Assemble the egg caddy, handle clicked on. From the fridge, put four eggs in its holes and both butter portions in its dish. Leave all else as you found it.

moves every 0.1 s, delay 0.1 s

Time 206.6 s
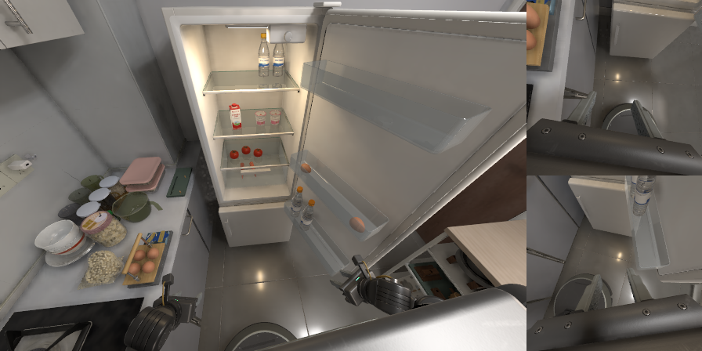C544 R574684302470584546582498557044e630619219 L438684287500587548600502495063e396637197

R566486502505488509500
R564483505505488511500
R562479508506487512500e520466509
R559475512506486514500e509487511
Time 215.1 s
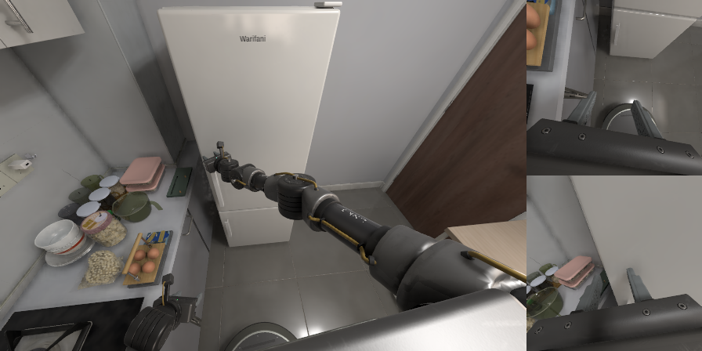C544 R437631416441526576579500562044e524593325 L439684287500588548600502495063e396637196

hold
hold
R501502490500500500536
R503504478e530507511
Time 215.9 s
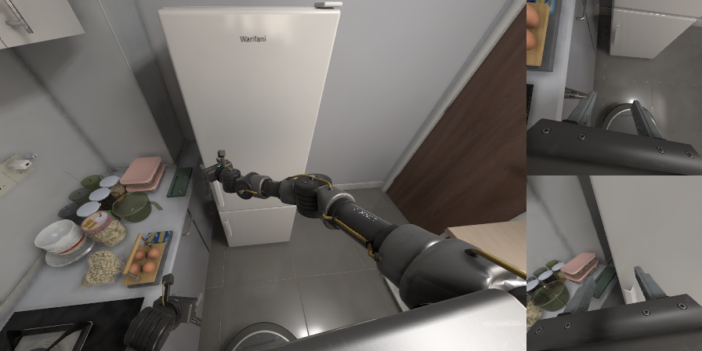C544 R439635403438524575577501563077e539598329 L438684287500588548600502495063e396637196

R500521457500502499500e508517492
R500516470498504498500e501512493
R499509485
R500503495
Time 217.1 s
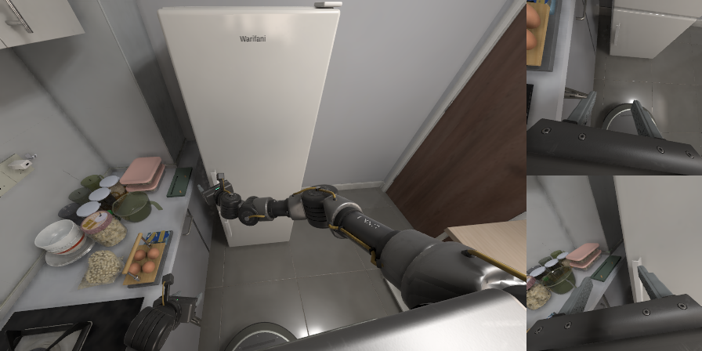C544 R441644385441526576579500561080e544605326 L439684287500588548600502495063e396637196

hold
hold
hold
hold
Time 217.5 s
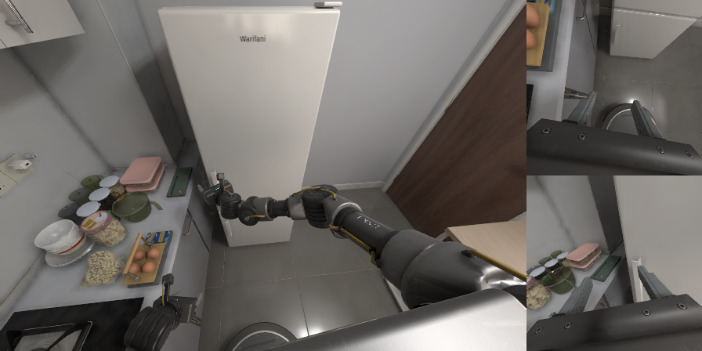C544 R441644385441526576579500561080e544605326 L439684287500588548600502495063e396637196

hold
hold
hold
hold
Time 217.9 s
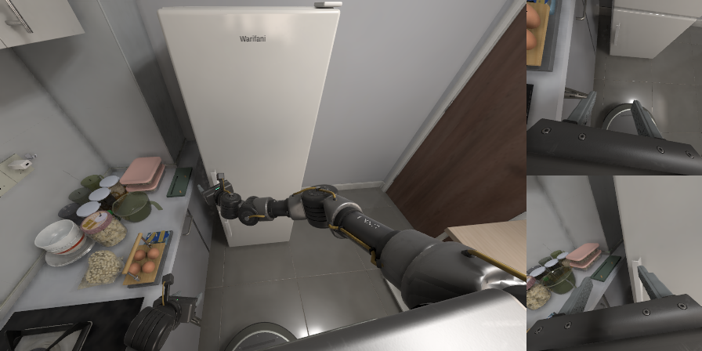C544 R441644385441526576579500561080e544605326 L439684287500588548600502495063e396637196

done
